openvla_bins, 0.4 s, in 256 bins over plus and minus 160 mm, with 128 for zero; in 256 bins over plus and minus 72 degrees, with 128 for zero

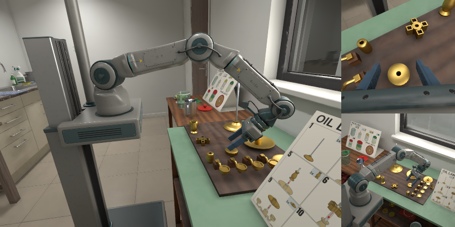R 248 119 721, -62 63 47, 34 -33 88, 70. Base. Camera 422, -6 -94 -32

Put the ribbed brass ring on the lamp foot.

132 148 133 128 128 128 162 128 128 128
